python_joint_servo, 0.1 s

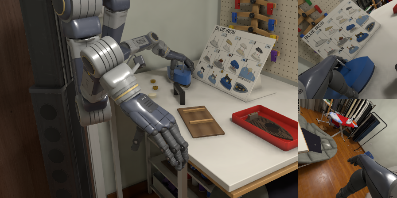R joints 41 4 19 127 22 -100 -31, 302 -420 1040, 0 0 -100, 94 -34 0, 96, tips 15 -12 123, 21 106 124, 4 106 125, -13 107 122, -28 104 102. L joints -39 -14 105 83 55 -57 -63, 289 550 869, 19 8 -98, -93 -30 -20, 88, tips 15 7 124, 21 -94 125, 4 -98 125, -13 -102 122, -28 -93 108. Torso joints 717. Base. Camera 394 -1030 1441, -16 90 -41, 99 16 -4
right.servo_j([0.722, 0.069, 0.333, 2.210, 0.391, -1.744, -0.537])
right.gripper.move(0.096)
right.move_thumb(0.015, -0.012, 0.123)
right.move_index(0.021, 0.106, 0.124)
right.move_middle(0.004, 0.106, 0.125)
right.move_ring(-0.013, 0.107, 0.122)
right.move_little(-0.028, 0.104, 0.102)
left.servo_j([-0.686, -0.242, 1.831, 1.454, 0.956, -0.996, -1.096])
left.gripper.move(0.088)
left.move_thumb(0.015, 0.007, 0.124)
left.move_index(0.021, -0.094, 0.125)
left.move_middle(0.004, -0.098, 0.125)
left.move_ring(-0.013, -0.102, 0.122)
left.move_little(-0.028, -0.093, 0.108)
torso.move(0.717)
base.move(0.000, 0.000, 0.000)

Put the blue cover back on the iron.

left.servo_j([-0.687, -0.240, 1.828, 1.440, 0.958, -0.984, -1.109])
left.gripper.move(0.073)
left.move_thumb(0.014, -0.033, 0.125)
left.move_index(0.020, -0.072, 0.126)
left.move_middle(0.004, -0.082, 0.124)
left.move_ring(-0.013, -0.094, 0.123)
left.move_little(-0.027, -0.093, 0.107)
